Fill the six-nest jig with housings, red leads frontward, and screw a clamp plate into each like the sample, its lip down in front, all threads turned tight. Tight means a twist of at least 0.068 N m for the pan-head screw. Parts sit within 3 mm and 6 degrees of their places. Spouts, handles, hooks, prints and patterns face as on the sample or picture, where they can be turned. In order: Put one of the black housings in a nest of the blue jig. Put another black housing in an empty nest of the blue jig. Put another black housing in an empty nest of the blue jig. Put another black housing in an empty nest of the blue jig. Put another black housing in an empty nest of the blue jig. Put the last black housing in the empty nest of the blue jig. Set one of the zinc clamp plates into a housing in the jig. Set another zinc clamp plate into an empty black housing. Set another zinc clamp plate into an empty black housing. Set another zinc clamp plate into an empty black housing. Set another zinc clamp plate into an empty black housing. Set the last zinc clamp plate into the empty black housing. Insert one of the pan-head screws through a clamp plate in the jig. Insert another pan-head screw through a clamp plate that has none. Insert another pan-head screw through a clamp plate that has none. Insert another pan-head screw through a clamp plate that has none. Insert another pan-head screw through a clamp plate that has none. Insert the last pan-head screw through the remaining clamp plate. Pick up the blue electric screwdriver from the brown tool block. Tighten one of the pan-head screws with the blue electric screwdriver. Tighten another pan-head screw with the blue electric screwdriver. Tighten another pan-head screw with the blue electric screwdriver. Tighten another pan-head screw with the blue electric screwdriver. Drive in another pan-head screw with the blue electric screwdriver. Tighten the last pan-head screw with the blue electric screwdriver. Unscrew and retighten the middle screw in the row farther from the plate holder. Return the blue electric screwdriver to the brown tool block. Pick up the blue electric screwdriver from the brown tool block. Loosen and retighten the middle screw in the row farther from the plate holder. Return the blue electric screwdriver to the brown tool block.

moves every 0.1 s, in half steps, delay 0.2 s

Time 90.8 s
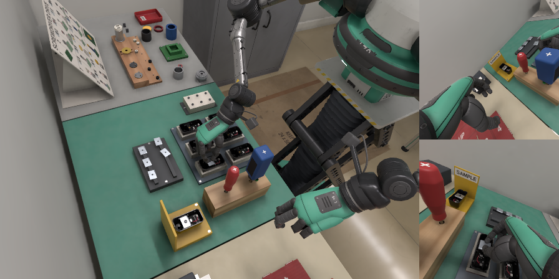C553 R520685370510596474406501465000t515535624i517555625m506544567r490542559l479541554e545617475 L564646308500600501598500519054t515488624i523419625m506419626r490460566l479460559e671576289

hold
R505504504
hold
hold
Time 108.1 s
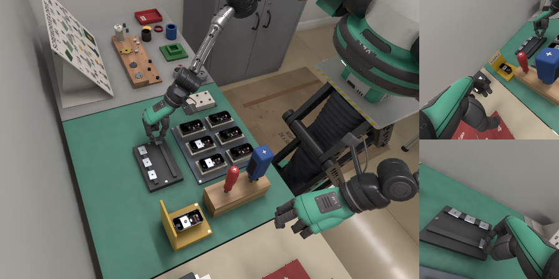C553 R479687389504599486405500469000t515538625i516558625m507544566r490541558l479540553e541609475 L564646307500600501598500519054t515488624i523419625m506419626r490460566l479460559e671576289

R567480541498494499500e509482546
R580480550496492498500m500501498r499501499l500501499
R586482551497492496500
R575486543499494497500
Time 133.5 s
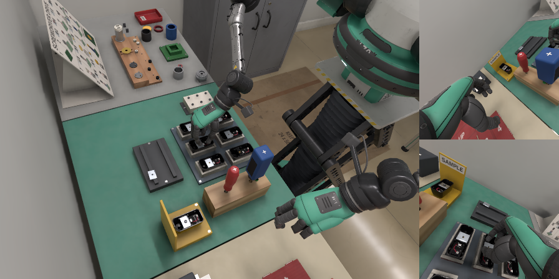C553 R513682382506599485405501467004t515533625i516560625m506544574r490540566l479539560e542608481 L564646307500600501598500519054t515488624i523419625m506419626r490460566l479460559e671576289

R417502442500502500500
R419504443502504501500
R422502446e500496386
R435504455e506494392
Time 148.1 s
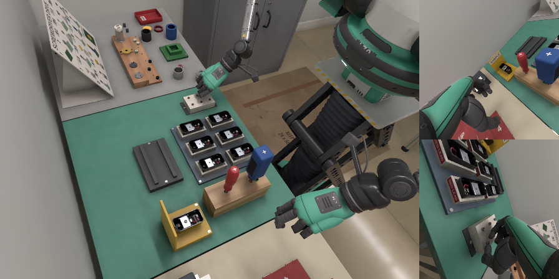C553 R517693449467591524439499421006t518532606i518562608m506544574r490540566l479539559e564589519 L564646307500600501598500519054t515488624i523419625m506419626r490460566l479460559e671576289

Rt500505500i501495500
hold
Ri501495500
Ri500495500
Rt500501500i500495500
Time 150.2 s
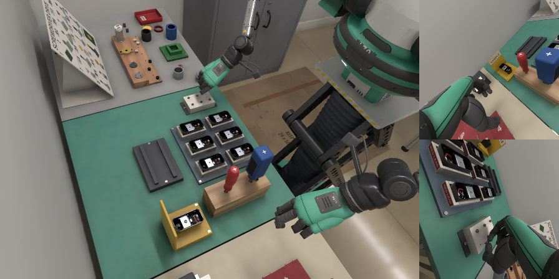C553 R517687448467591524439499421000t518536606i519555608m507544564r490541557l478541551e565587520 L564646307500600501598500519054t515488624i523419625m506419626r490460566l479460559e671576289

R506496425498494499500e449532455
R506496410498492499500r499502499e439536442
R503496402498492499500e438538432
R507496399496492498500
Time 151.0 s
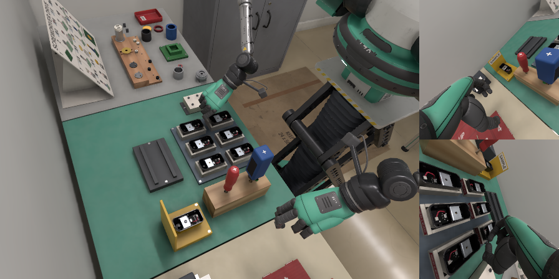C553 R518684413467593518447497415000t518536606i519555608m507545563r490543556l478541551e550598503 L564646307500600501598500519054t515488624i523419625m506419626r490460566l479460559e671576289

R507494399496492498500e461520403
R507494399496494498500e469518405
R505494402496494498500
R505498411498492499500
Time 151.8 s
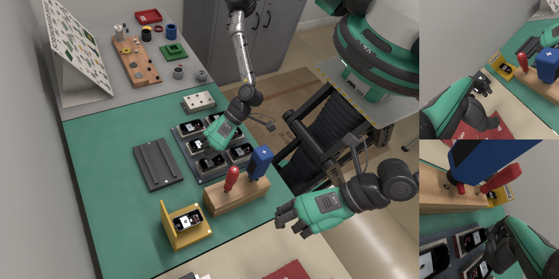C553 R520682372468594512455496411000t518536606i519555608m507545563r490543556l478541551e539606470 L564646307500600501598500519054t515488624i523419625m506419626r490460566l479460559e671576289

R502514501
R504508502
hold
hold
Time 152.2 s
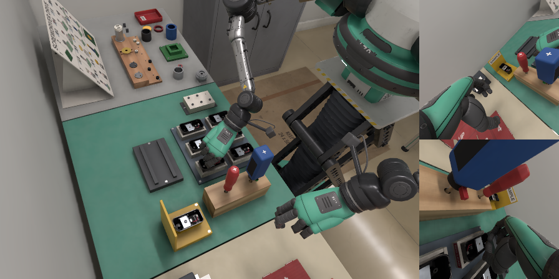C553 R520685370468594512456496410000t518536606i519555608m507545563r490543556l478541551e539608466 L564646307500600501598500519054t515488624i523419625m506419626r490460566l479460559e671576289

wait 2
Rr500500501
Rt500503498m500500501
hold
Rl500500501
hold
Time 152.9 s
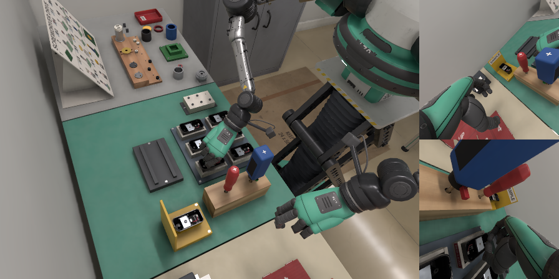C553 R520685370468594512456496410000t518536606i519555608m507545563r490543556l478541551e539609466 L564646307500600501598500519054t515488624i523419625m506419626r490460566l479460559e671576289

Ri501497498m500500501r500499501
hold
hold
R501506503501500498500l501500500
R501510503
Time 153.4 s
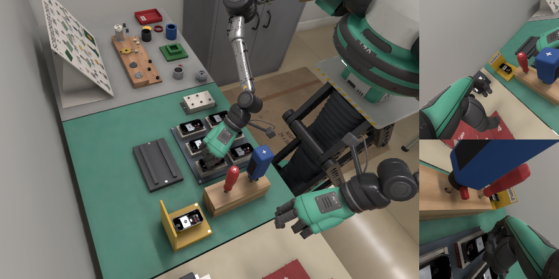C553 R520685370468594512456496410000t517535606i519554608m507545564r490542557l478541552e539609467 L564646307500600501598500519054t515488624i523419625m506419626r490460566l479460559e671576289

R502512501500500496500
R504512502500500496500e496498480
R504512502
R502512501501500498500
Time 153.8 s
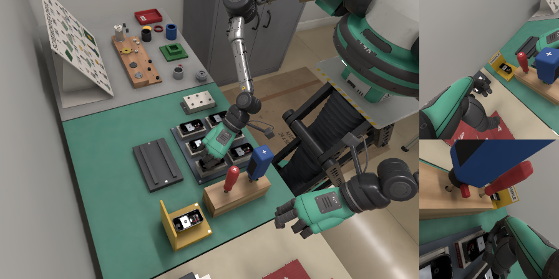C553 R520687370469594512456497410000t517535606i519554608m507545564r490542557l478541552e540609466 L564646307500600501598500519054t515488624i523419625m506419626r490460566l479460559e671576289

R502512501
hold
R504506502
R504506502
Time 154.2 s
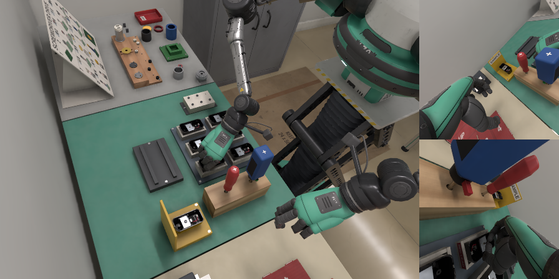C553 R520689369471595512456498410000t517535606i519554608m507545564r490542557l478541552e539609465 L564646307500600501598500519054t515488624i523419625m506419626r490460566l479460559e671576289

R503506504
R501506503
hold
R504500502 L504500502
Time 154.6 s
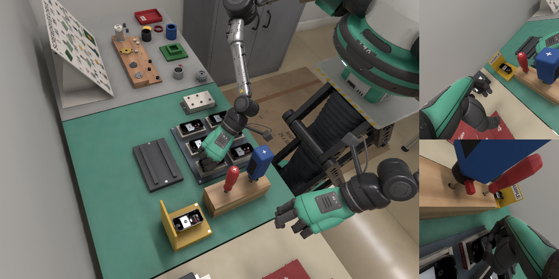C553 R520690369471595512456498410000t517535606i519554608m507545564r490542557l478541552e540610465 L564646307500600501598500519054t515488624i523419625m506419626r490460566l479460559e671576289

hold
hold
hold
hold
hold
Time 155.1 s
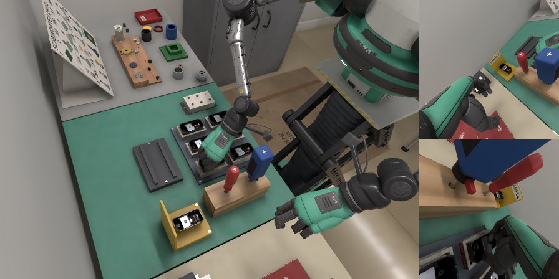C553 R520690369471595512456498410000t517535606i519554607m507545564r490542557l478541552e540610465 L564646307500600501598500519054t515488624i523419625m506419626r490460566l479460559e671576289

Rt501503499i500498499
Rt500501500i500499500
Rt500499500i500501500
Rt500498500i500502500
Rt500497500i500503500
Rt500496500i499507500m500499504r500499502l500499502
Rt500498500m500500506r500498504l500500503
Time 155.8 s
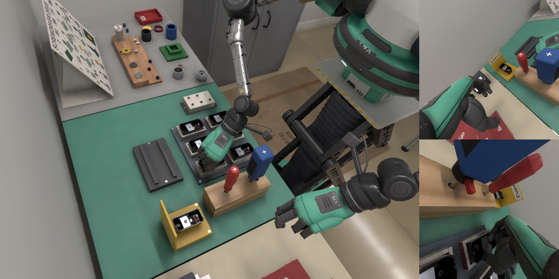C553 R520690369471595512456498410000t517535606i519555607m507545564r490542557l478541552e540610465 L564646307500600501598500519054t515488624i523419625m506419626r490460566l479460559e671576289

Rm500499507r500497504l500500504
R503500504m500500505r500498504l500500503
R503492504m500500504r500499503
R503482504l500500502
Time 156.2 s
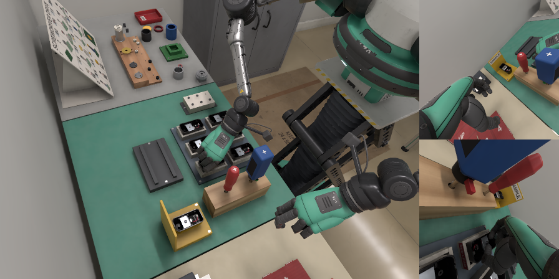C553 R520690369471595512456498410006t517532606i518561608m507544570r490540561l478541555e540610465 L564646307500600501598500519054t515488624i523419625m506419626r490460566l479460559e671576289

R504474515r500500502
R505472531502502501500l500500501
R503484553501504503500r500501501
R505498572501506503500r500501501l501498502
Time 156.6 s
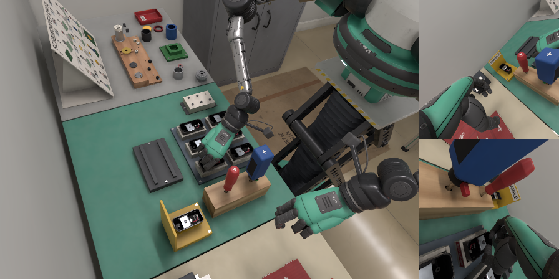C553 R520687371471595512456498410006t517532606i518562608m507544574r490539564l478541558e539608467 L564646307500600501598500519054t515488624i523419625m506419626r490460566l479460559e671576289

R505506589503506504500r500501501
R505504600503508504500e513482564
R505504605503508504500e517478566
R505504605503508504500e523478567 L504502502
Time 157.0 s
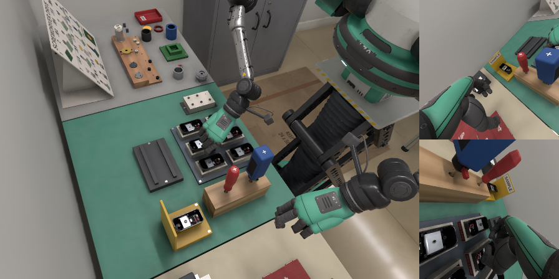C553 R520684385469594514452498412006t517532606i518562608m507544574r490540565l479539559e541606480 L564646307500600501598500519054t515488624i523419625m506419626r490460566l479460559e671576289

R507506604504508502500
R505506603504508502500
R505506605503508504500
R505506605503508504500
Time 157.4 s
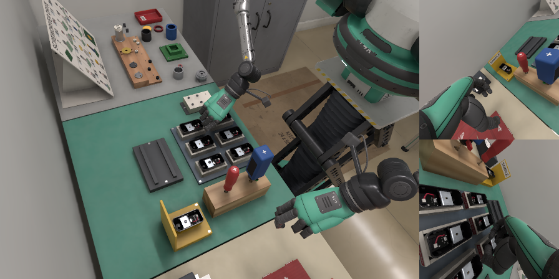C553 R520684407468593518447498415006t517532606i518562608m507544574r490540566l479539560e547600497 L564646307500600501598500519054t515488624i523419625m506419626r490460566l479460559e671576289

R505506600503508504500
R504506591503508504500
R504508573504506502500
R504512555504504502500
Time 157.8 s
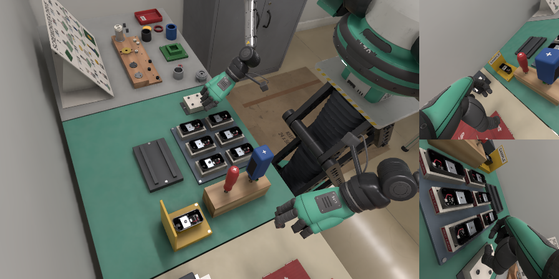C553 R521685429467592521442498418006t517532606i518562608m507544574r490540566l479539560e557594512 L564646307500600501598500519054t515488624i523419625m506419626r490460566l479460559e671576289

R503516530
R502520514500502500500
R503516504
R502508501
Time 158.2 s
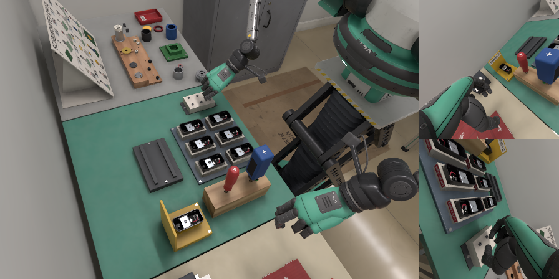C553 R521687441466591524440499420006t517532606i518562608m507544574r490540566l479539560e562590518 L564646307500600501598500519054t515488624i523419625m506419626r490460566l479460559e671576289

hold
hold
hold
hold
hold
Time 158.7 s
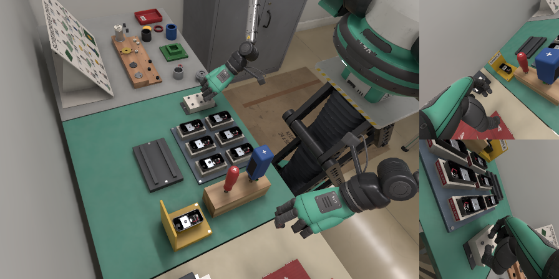C553 R521689441467591524439499421006t517532606i518562608m507544574r490540566l479539560e562591517 L564646307500600501598500519054t515488624i523419625m506419626r490460566l479460559e671576289

hold
R504512502
R504520500502500501500
R504522502
R502518501
R502512501
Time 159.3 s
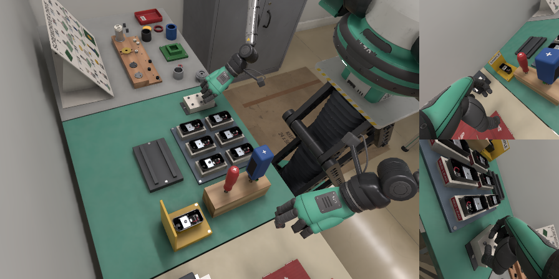C553 R521691441467591524439499421006t517532606i518562608m507544574r490540566l479539560e561592516 L564646307500600501598500519054t515488624i523419625m506419626r490460566l479460559e671576289

hold
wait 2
Rt500504500i500495500
hold
Rt500504500
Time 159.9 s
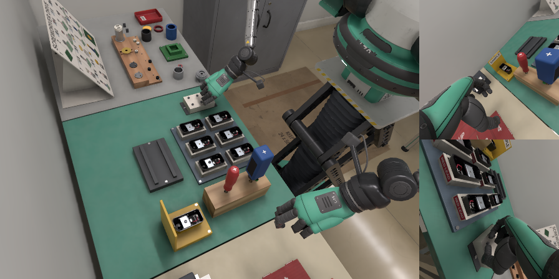C553 R521693441467591524439499421006t517532606i518562608m507544574r490540566l479539560e560593515 L564646307500600501598500519054t515488624i523419625m506419626r490460566l479460559e671576289

Ri501495500
Rt500502500i501495500
Rt500497500
Rt500499499i500499499
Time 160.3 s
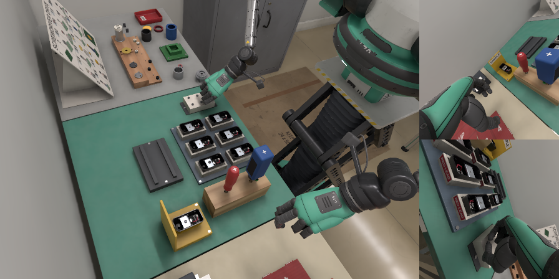C553 R521693441467591524439499421000t517536606i519557608m507544574r490540566l479539560e560593515 L564646307500600501598500519054t515488624i523419625m506419626r490460566l479460559e671576289

Rt500502498i500498498m500500498r500500498l500500498
Ri500498498m500500497r500500497l501500497
Rt501504499i501497498
Rt501504499i501496498m500500497r500500497l501501497
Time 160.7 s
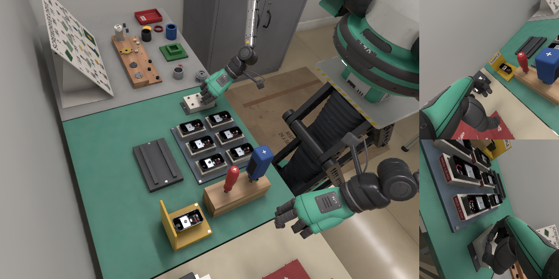C553 R521693441467591524439499421000t517534606i519554607m507544574r490540566l479539559e560593515 L564646307500600501598500519054t515488624i523419625m506419626r490460566l479460559e671576289

Rm500500497r500500497
Rm500500497l500500498
Rm500500497r500500497l500500498
hold
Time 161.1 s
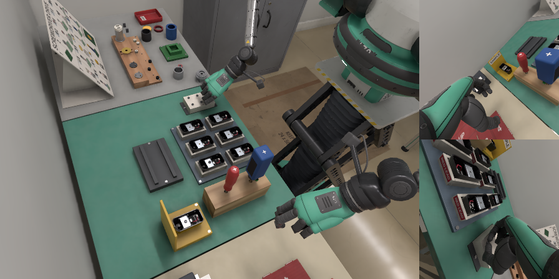C553 R521693441467591524439499421000t518535606i519554607m507544570r490540562l479540556e560593515 L564646307500600501598500519054t515488624i523419625m506419626r490460566l479460559e671576289

R503500504m500500497r500501497l500501498
R503494504
R502486501t500505498i500495498m500500497l500501498
R502482501t500503499i500497499m500501498r500501499
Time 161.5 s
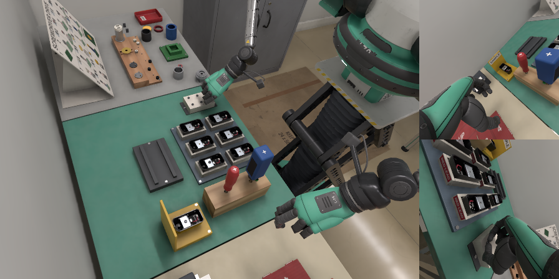C553 R521692441467591524439499421000t518535606i519554607m507544566r490540558l479540553e560593516 L564646307500600501598500519054t515488624i523419625m506419626r490460566l479460559e671576289

R503480495t500502499i500498499m499500500r500502500l500501500
R501476485m500500502r500501501l500500502
R495478464498500499500m500499503r500500502e472508475
R491486440496498498500m500500503r500499502l501499502e456518458
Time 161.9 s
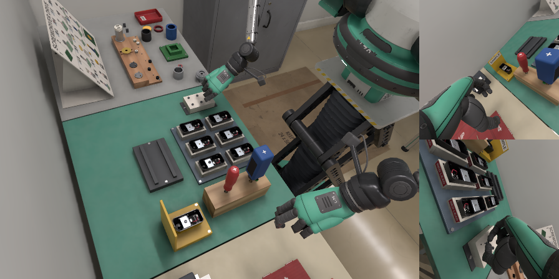C553 R521688440467591524439499421000t518535606i519554608m506545564r490542557l478541552e561591517 L564646307500600501598500519054t515488624i523419625m506419626r490460566l479460559e671576289

R486492420497498496500
R485494404497500496500
R483490394495500497500
R483490389495500497500
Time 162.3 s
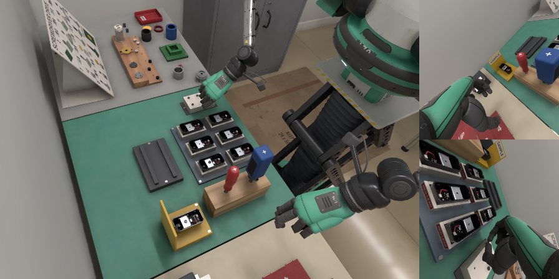C553 R518685426468592522440499420000t518535606i519554608m506544567r490541560l479540554e555594511 L564646307500600501598500519054t515488624i523419625m506419626r490460566l479460559e671576289

R484490392495500497500
R485490395e456524403
R487492409496500498500t500503499i500497499e464516409
R489498428496500498500t500504498m500500499e474514425
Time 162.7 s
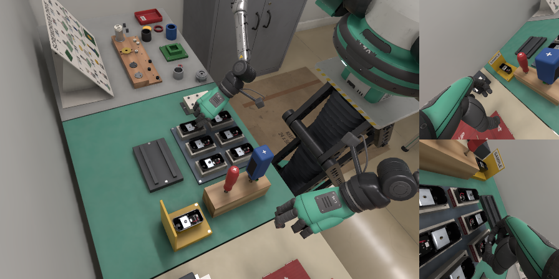C553 R514683402471594519440497420000t518535606i519554608m506544567r490541560l479540554e545601494 L564646307500600501598500519054t515488624i523419625m506419626r490460566l479460559e671576289

R494506453i501496498r499501499l500500499
R500516478497498501500t500503499i500498499
R501518494t500502499
Rm500500501r500500501l500500501
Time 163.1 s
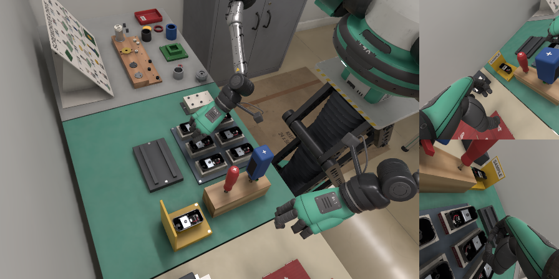C553 R512683388471594518440497420000t517535606i519554608m506544566r490542559l479540554e540604480 L564646307500600501598500519054t515488624i523419625m506419626r490460566l479460559e671577289

R503504504
hold
hold
hold
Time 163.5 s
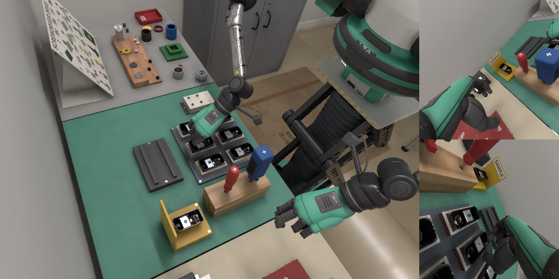C553 R511685387471594517440496420000t517535606i519554608m506544567r490542560l478540554e540606479 L564646307500600501598500519054t515488624i523419625m506419626r490460566l479460559e671577289

hold
hold
R502502501
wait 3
R504504502
R504508502
R502512501
R502512501
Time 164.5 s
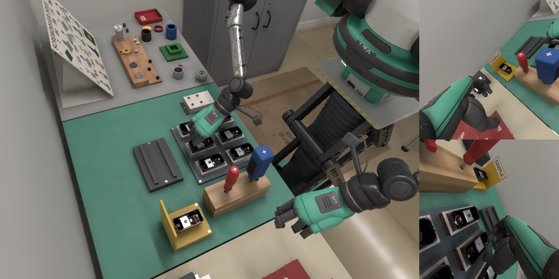C553 R511685387471594517440496420000t517535606i519554608m506544567r490542560l478540555e540606479 L564646307500600501598500519054t515488624i523419625m506419626r490460566l479460559e671577289

R504512502
R504514502
R502514501
R501510503
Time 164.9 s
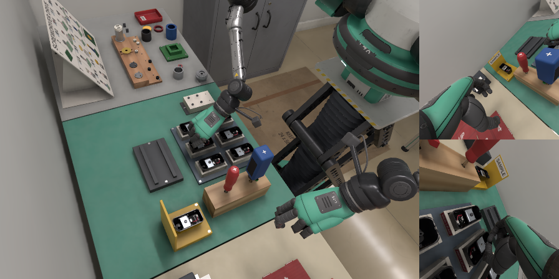C553 R511687387471594517440496420000t517535606i519554608m506544567r490542560l478540555e541607479 L564646307500600501598500519054t515488624i523419625m506419626r490460566l479460559e671577289

R503506504
R503506504
R502500501
hold
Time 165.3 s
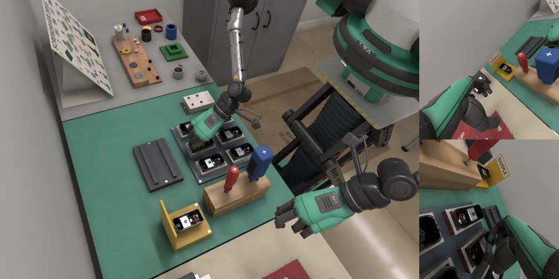C553 R511689387471594517440496420000t517535606i519554608m506544567r490542560l478540555e541608478 L564646307500600501598500519054t515488624i523419625m506419626r490460566l479460559e671577289

hold
L504500502
R504500502
hold
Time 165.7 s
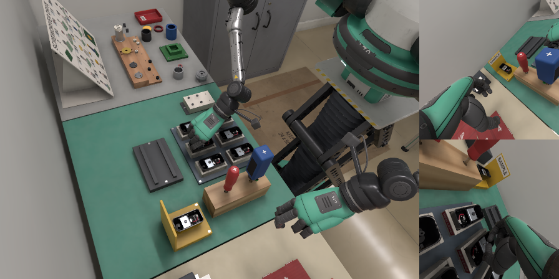C553 R511689387471594517440496420000t517535606i519554608m506544567r490542560l478540555e541608478 L564646307500600501598500519054t515488624i523419625m506419626r490460566l479460559e671577289

hold
R503492504
R503484504
R503482504
R504484502
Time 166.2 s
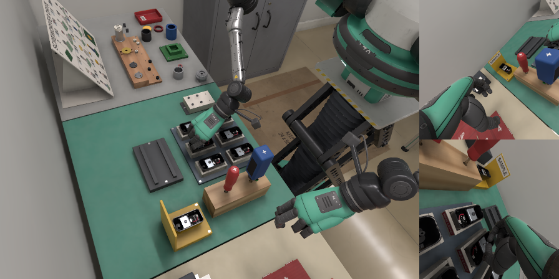C553 R511688387471594517440496420000t517535606i519554608m506544567r490542560l478540555e541607478 L564646307500600501598500519054t515488624i523419625m506419626r490460566l479460559e671577289

R504490502
R504496502
hold
hold
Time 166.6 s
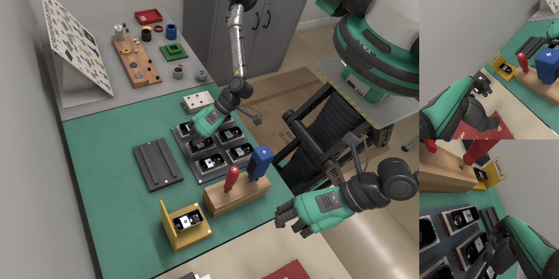C553 R511685387471594517440496420000t517535606i519554608m506544567r490542560l478540555e541606480 L564646307500600501598500519054t515488624i523419625m506419626r490460566l479460559e671577289

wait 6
R504504502
R504508502
R504512502
R504512502i501497498m500500501
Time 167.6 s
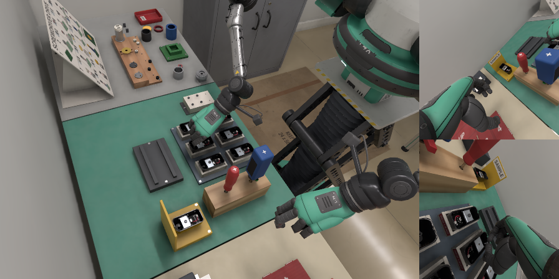C553 R511685387471594517440496420000t517535606i519554608m506544567r490542560l478540555e541606480 L564646307500600501598500519054t515488624i523419625m506419626r490460566l479460559e671577289

R504512502
R504512502
R502512501
R502512501
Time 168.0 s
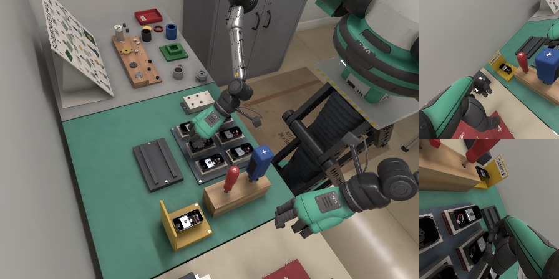C553 R512687387471594517440496420000t517535606i519554608m506544568r490542560l478540555e541607479 L564646307500600501598500519054t515488624i523419625m506419626r490460566l479460559e671577289

hold
R503506504
R503506504
R503508504
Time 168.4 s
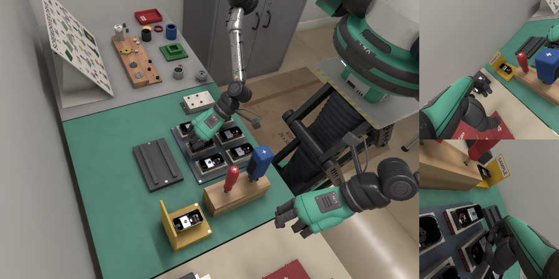C553 R511689387471594517440496420000t517535606i519554608m506544568r490542560l478540555e541608478 L564646307500600501598500519054t515488624i523419625m506419626r490460566l479460559e671577289

R504506502
R504506502
R504498502 L504500502
hold
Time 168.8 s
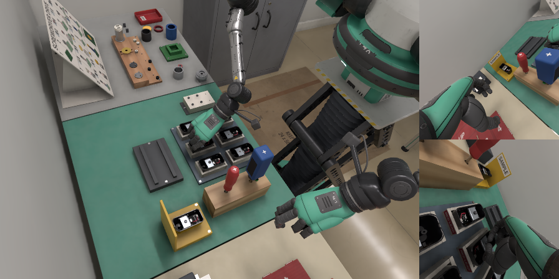C553 R511690387471594517440496420000t517535606i519554608m506544568r490542560l478540555e541609478 L564646307500600501598500519054t515488624i523419625m506419626r490460566l479460559e671577289

Rt501503499i500497499
hold
hold
hold
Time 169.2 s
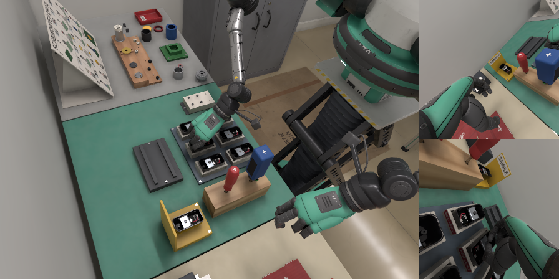C553 R512690387471594517440496420000t517535606i519554608m506544568r490542560l478540555e541609478 L564646307500600501598500519054t515488624i523419625m506419626r490460566l479460559e671577289

hold
R504502502
R504504502
hold
R504504502
R504500502 L504500502
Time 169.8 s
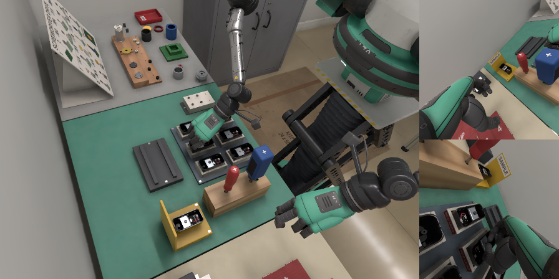C553 R512690387471594517440496420000t517535607i519554608m506544568r490542560l478540555e542609478 L564646307500600501598500519054t515488624i523419625m506419626r490460566l479460559e671577289

hold
hold
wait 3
Rt500501499i500498499
Rt500501500i500499500
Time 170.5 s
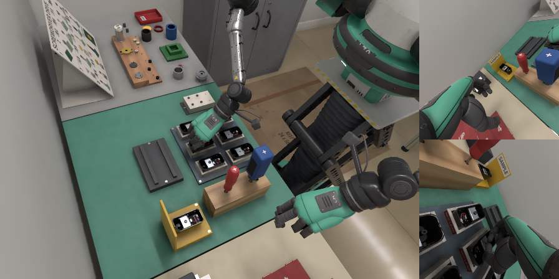C553 R512690387471594517440496420000t517535606i519554608m506544568r490542560l478540555e542609478 L564645307500600501598500519054t515488624i523419625m506419626r490460566l479460559e671577289

Rt500499500i500501500
Rt500498500i500502500
Rt500497500i500503500
Rt500494501i499508500m500500502r500500502l500500502
Rt500497500r500498503l501499503
Rt500499500m500500502r500498503l501498503
Ri500501499m500500502r500499503l501499503
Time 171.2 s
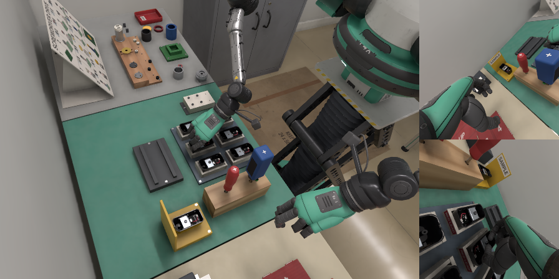C553 R512690387471594517440496420006t517531607i518559608m506544569r490542561l478540556e542609478 L564645308500600501598500519054t515488624i523419625m506419626r490460566l479460559e671577289

Rm500499504
R501496503m500500502r500500502
R503486504m500500502r500500502l500500501
R502476510m500500501
R503474526
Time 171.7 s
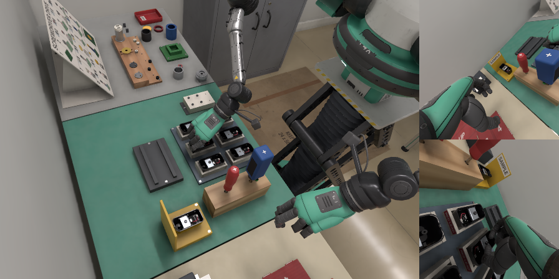C553 R512689387471594517440496420006t517531607i518562607m507543573r490540565l479539559e541608479 L564645308500600501598500519054t515488624i523419625m506419626r490460566l479460559e671577289

R502480550502502501500
R499492575504502502500
R498502595504500502500
R498506608504500502500e524470565
